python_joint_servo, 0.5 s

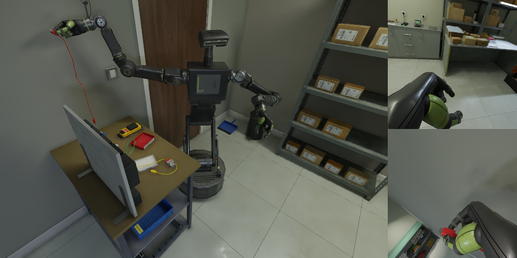R joints -23 99 104 67 23 -85 84, 230 -808 718, 86 -45 -26, -47 -88 0, 4, tips 17 33 124, 16 59 126, 7 45 62, -10 44 56, -22 42 50. L joints 22 61 -22 134 25 -78 115, 481 266 244, 55 -45 -70, -63 -77 -1, 19, tips 15 -23 124, 15 -71 125, 7 -44 74, -10 -40 66, -22 -39 59. Torso joints 457. Base. Camera 1302 -205 909, -80 7 -60, 7 100 3
right.servo_j([-0.407, 1.734, 1.820, 1.173, 0.407, -1.487, 1.465])
right.gripper.move(0.004)
right.move_thumb(0.017, 0.033, 0.124)
right.move_index(0.016, 0.059, 0.126)
right.move_middle(0.007, 0.045, 0.062)
right.move_ring(-0.010, 0.044, 0.056)
right.move_little(-0.022, 0.042, 0.050)
left.servo_j([0.382, 1.066, -0.389, 2.347, 0.433, -1.367, 2.009])
left.gripper.move(0.019)
left.move_thumb(0.015, -0.023, 0.124)
left.move_index(0.015, -0.071, 0.125)
left.move_middle(0.007, -0.044, 0.074)
left.move_ring(-0.010, -0.040, 0.066)
left.move_little(-0.022, -0.039, 0.059)
torso.move(0.457)
base.move(0.000, 0.000, 0.000)

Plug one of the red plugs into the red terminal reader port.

right.servo_j([-0.407, 1.735, 1.819, 1.177, 0.406, -1.490, 1.466])
right.gripper.move(0.000)
right.move_thumb(0.017, 0.046, 0.120)
right.move_index(0.018, 0.045, 0.121)
right.move_middle(0.007, 0.045, 0.063)
right.move_little(-0.022, 0.042, 0.051)
left.servo_j([0.379, 1.069, -0.386, 2.344, 0.435, -1.362, 2.009])
left.move_little(-0.021, -0.039, 0.060)
base.move(0.056, 0.070, -0.026)
